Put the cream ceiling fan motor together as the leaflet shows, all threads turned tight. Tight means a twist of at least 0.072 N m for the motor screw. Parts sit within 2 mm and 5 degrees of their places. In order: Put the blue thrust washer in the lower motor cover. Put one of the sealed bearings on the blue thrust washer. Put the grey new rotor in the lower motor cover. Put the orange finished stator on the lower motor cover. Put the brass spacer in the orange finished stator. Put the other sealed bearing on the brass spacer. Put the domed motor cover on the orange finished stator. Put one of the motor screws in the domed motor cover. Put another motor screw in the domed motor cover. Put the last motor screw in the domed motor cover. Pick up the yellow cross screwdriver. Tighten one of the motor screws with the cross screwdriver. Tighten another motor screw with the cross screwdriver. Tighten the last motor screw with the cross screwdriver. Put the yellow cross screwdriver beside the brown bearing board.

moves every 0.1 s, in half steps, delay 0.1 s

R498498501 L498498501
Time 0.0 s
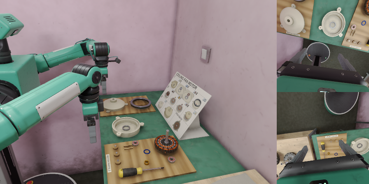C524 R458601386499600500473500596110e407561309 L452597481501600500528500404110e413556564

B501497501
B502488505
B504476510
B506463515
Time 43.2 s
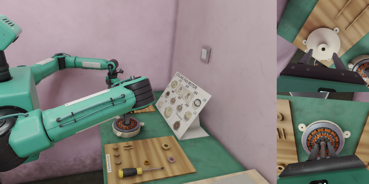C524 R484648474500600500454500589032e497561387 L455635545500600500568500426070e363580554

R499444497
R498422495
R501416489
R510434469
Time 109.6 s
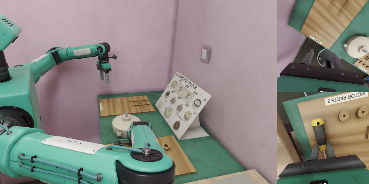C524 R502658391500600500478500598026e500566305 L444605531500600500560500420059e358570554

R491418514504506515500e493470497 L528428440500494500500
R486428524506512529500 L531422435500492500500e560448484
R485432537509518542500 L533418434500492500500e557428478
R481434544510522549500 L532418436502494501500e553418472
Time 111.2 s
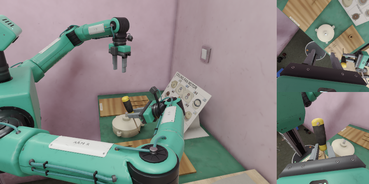C524 R490604432419530549549490587026e506576318 L478567467499600500575501434053e409531521

R489462557509518542500e508534526 L545498404501492498500
R491470542505514531500 L544498410500492500500
R495482524503510517500 L535498426
L526500446499496497500
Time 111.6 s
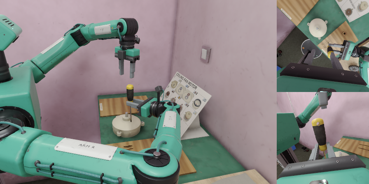C524 R489597443420505560560500580026e507581321 L488567447499600500579501438053e421529506

L512498470
hold
hold
hold
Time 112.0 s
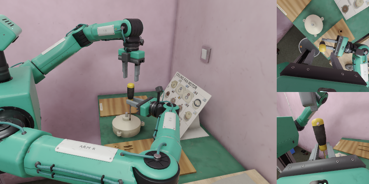C524 R489597443421504561561500579026e507582321 L491567441500600500579500439053e423529503

hold
hold
R496498500 L496500503
R493498501 L496500505
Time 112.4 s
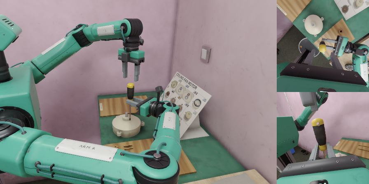C524 R489597443421504561561500579026e507582321 L491567442500600500579500439053e423529503

hold
hold
hold
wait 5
L495528506
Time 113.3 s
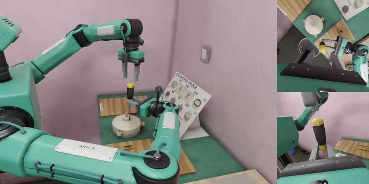C524 R489597443421504561561500579026e507582321 L491567442500600500579500439053e423529503

L494560508
L494578508e509532519
L496576505e508530515
L496568500e510530511
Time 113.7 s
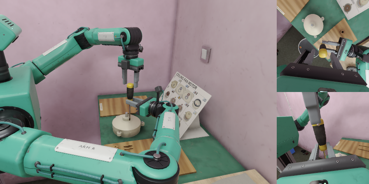C524 R489597444421504561561500579026e507582321 L490580443500600500579500439053e424534507

L496558500e511530510
L496534500e508520506
Le504508502
hold
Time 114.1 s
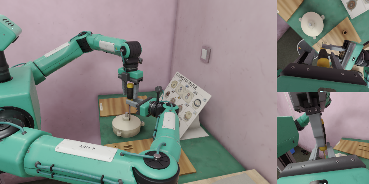C524 R489597443421504561561500579026e507582321 L490590443500600500579500439053e425538509

L497498501500500500460
L497498501500500500460
L497498501500500500460
L497498501500500500490
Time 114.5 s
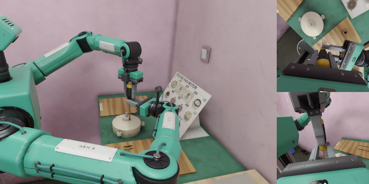C524 R489597443421504561561500579026e507582321 L490590443500600500579500439029e425538509

L496498500500500500490
L496498500500500500490
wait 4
R497498501500500500524
hold
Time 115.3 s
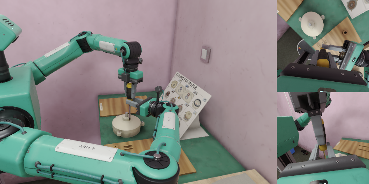C524 R489597443421504561561500579041e507582321 L490590443500600500579500439028e425538508

hold
hold
R508498493
R529498476
R550498459
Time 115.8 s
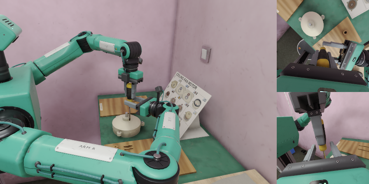C524 R490597442421504561561500579050e506582320 L490590443500600500579500439028e425538508

R563498450
R567500447e497498488 L491500505500476500500
R567500447e498496490 L483504512500432500500e496496503
R556498456e498498495 L475508519500400500500e477478511
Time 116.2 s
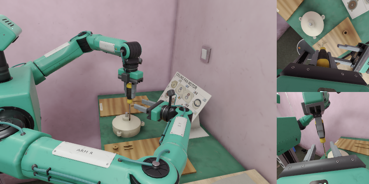C524 R504597432421504561561501579050e505582315 L490590444500600500586500449028e424537509

R542496467 L471510519501388498500e471468511
R525496479 L470508521501386498500e468468512
R510498489 L467510522500386500500e471472511
L467512524500386500500e468470512
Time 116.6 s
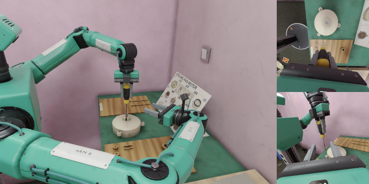C524 R512597425421504561561501579050e505582314 L484593447500600500597500526028e417530512

L466514526502386501500e467468509
L467516524502386501500e470468503
L471520519503386499500e473470496
L478524514503386499500e481470489
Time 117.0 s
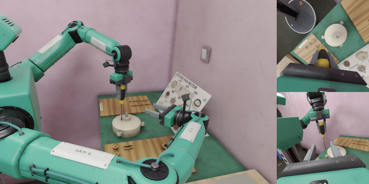C524 R513597425421504561561501579050e505581314 L478596452500600500547500588028e410523513

L484528510501386498500e489472481
L489528508500386500500e492470474
L490528506500386500500
L491524505503386499500
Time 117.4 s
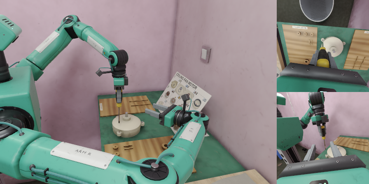C524 R513598425421504561561501579050e505582314 L476603454500600500467500595028e407516508

L494520504503386499500
L496516503502386501500
L497516501500386500500e505480465
L497516501501386498500e509492480
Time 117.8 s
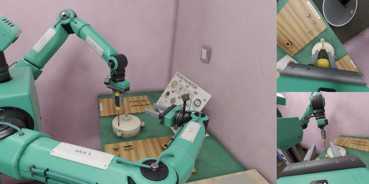C524 R512597425421504561561501579050e505582314 L475607454500600500409500540028e406509500

L497516501501386498500e510498487
R496498503 L496514503500410500500e510498483
L497514501500454500500e510502487
L496510500
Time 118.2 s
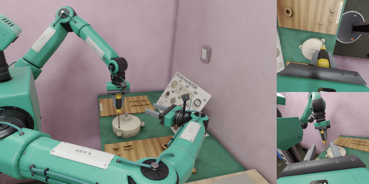C524 R512597425421504561561501579050e505582314 L475611455500600500404500472028e407508497

hold
hold
L497498501
hold
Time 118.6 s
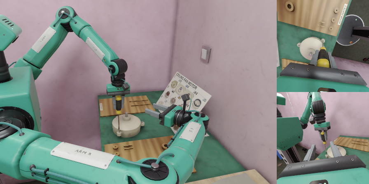C524 R512597425421504561561501579050e505581314 L475612454500600500404500471028e408509497

hold
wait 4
L500502496
L502508490
hold
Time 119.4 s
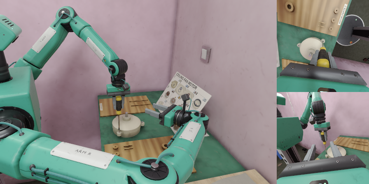C524 R512597425421504561561501579050e505581314 L476613453500600500404500471028e409509496

L497502496
L496506500
L495512502
L497510501
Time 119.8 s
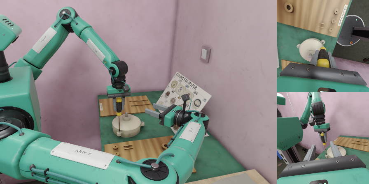C524 R512597425421504561561501579050e505581314 L476615453500600501404500471028e410509495

hold
L498502499
hold
hold
L497504501498546499500
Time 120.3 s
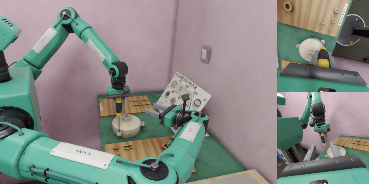C524 R512597425421504561561501579050e505582314 L476615453500600501404500471028e410509495

L496504503497590501500
L496504503496612500500
L496506505496614500500
L495506502497616501500
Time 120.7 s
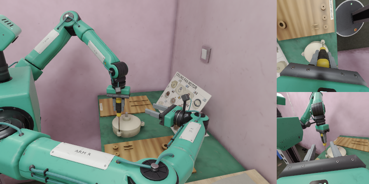C524 R513597425421504561561501579050e505582314 L476615453500600501405500530028e411517505

L496506500497614501500e512548541
L497506501497614501500
L496506503497614501500
L496506503497616501500
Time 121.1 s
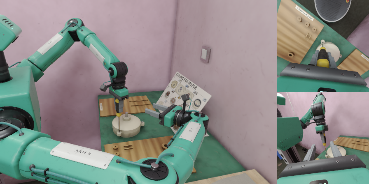C524 R512597425421504561561501579050e505582314 L476615453501600501456500590028e413526513

L496506503497616501500e511546527
L497506501499616502500
L497506501499614502500
L497506501499614502500
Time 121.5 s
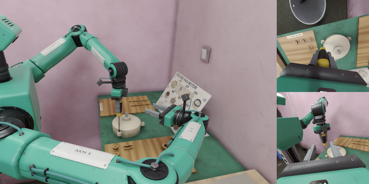C524 R512597425421504561561501579050e505582314 L476615453501600500536499593028e414534518

L497506501497616501500e509540518
L497506501497614501500
L497504501497614501500
L497504501498616499500e508538515
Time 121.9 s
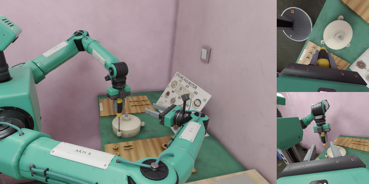C524 R512597425421504561561501579050e505582314 L476615453500600500592500538028e416541521

L496504500498616499500
L496504498498614499500
L498504499498614499500e507532508
L498504499497614501500
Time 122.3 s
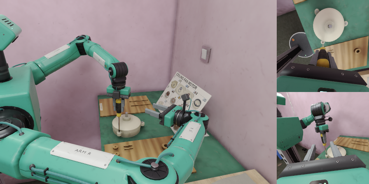C524 R512597425421504561561501579050e505581314 L476615453500600501591500459028e417547523

L498504499497616501500
L496504498498614499500e505530509
L496504500496614500500
L496504500496614500500e503528508
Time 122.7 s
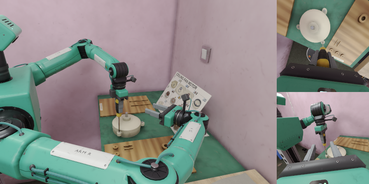C524 R512597425421504561561501579050e505582314 L476615453499600501533501406028e418552524

L496504500496608500500
L496498498498570499500
L496492498498522499500
L498490499498462499500
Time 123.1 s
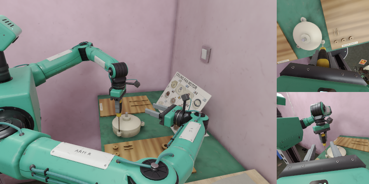C524 R513597425421504561561501579050e505582314 L476615453500600501474501403028e418555525

L498492499498414499500e496484498
L497496501500392500500e496474494
L499498502500386500500
L499498502500386500500
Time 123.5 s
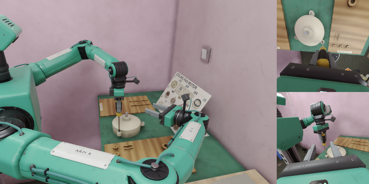C524 R512597425421504561561501579050e505582314 L476614453500600500533500405028e417550524

L498498504503386499500
L496496503503386499500e495472491
L495498502500386500500
L497498501500386500500
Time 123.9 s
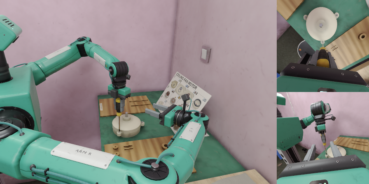C524 R513597425421504561561501579050e505582314 L476614453500600500591500460028e416545523

L496498503503386499500e496472489
L496498503503386499500
L497498501501386498500e493468486
L497498501500388500500
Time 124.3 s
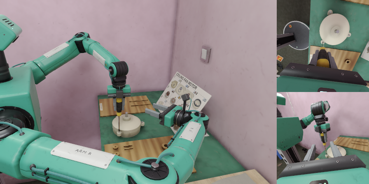C524 R513597425421504561561501579050e505582314 L476614454500600500592500539028e415539520

L496496503500386500500
L495498502502386501500e496466480
L495498502503386499500
L496498500503386499500
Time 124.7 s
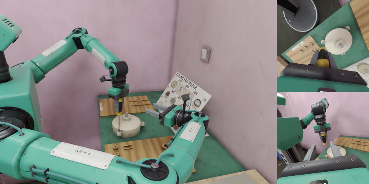C524 R513597425421504561561501579050e505582314 L476614454500600500535500594028e413531516

L496498500501386498500
L496498503500386500500e497462470
L497498501502386501500
L497496501502386501500
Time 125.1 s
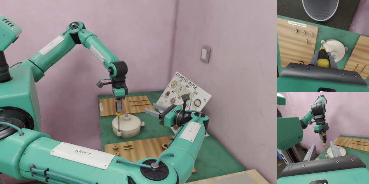C524 R513597425421504561561501579050e505581314 L476614454500600500455500589028e412523510

L496496500503386499500
L496498500501386498500
L497500501501394498500
L497504501500432500500
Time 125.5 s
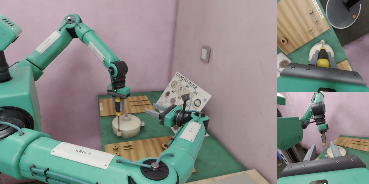C524 R513597425421504561561501579050e505581314 L475614453500600500404500529028e410514503

L497508501
L497506501500496500500
hold
hold
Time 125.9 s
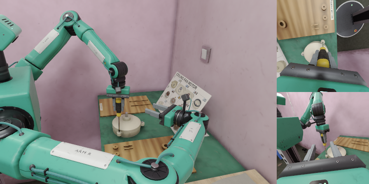C524 R512597425421504561561501579050e505581314 L476615453500600500400500509028e411513501

L497504501500546500500
L497506501499592502500e512538535
L496506503497614501500
L496506503497614501500
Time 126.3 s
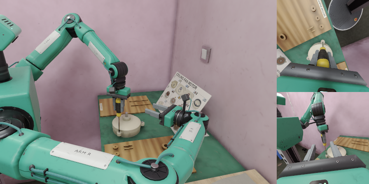C524 R512597425421504561561501579050e505582314 L476615453500600501417500556028e412518506

L496506503497616501500
L496506503497616501500
L497506501497618501500e512548532
L497506501497618501500
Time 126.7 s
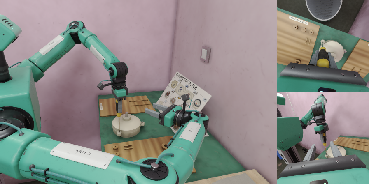C524 R513597425421504561561501579050e505582314 L476615454501600500484500599028e413527514

L497506501499616502500
L497506501497616501500e510546525
L496506503497616501500
L497506501497616501500
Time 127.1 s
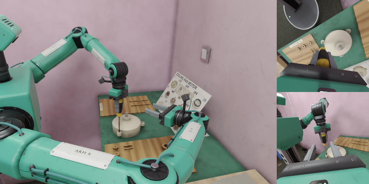C524 R512597425421504561561501579050e505582314 L476615454500600500561500579028e414535518

L497506501498616499500e511544519
L497506501497616501500
L497506501498616499500e509536513
L497506501498616499500
